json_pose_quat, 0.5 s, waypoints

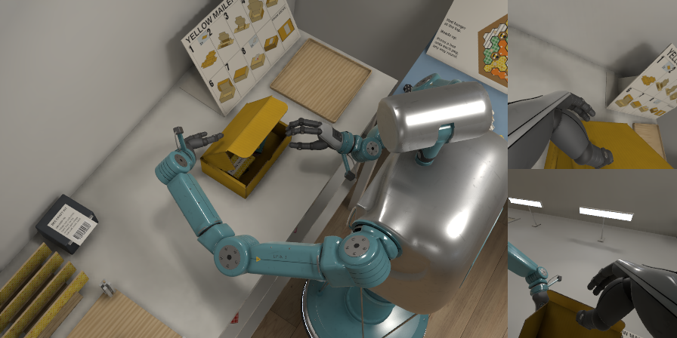R 408 -23 1004, 80 56 -21, 25 0 97, 41, tips 15 19 124, 21 75 125, 4 75 125. L 613 77 953, -29 -92 -27, -70 1 72, 67, tips 15 -6 124, 21 -87 125, 4 -88 125. Base. Camera 42 718 2365, 26 -39 -88, -82 -57 1
{"right": {"position": [0.408, -0.023, 1.004], "rotation": [0.250, 0.409, 0.662, 0.576], "gripper": 0.041, "thumb": [0.015, 0.019, 0.124], "index": [0.021, 0.075, 0.125], "middle": [0.004, 0.075, 0.125]}, "left": {"position": [0.613, 0.077, 0.953], "rotation": [0.590, 0.692, -0.396, 0.126], "gripper": 0.067, "thumb": [0.015, -0.006, 0.124], "index": [0.021, -0.087, 0.125], "middle": [0.004, -0.088, 0.125]}, "base": [0.000, 0.000, 0.000]}

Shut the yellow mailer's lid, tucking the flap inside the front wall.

{"right": {"position": [0.408, -0.024, 1.004], "rotation": [0.249, 0.409, 0.662, 0.577], "thumb": [0.015, 0.018, 0.124]}, "left": {"position": [0.615, 0.007, 0.932], "rotation": [0.572, 0.693, -0.418, 0.133], "gripper": 0.091, "thumb": [0.015, 0.007, 0.124], "index": [0.021, -0.100, 0.125], "middle": [0.004, -0.100, 0.125]}}
